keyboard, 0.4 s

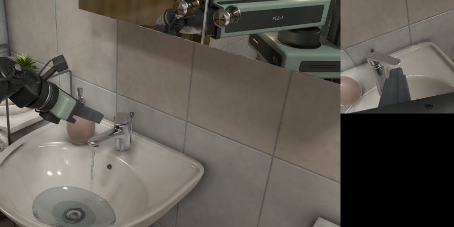R -139 494 886, 60 58 55, 68 0 -73, 0. Camera 1513, 3 47 88, 100 -7 0

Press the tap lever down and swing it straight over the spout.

> d31 f8 w38 k1 j1
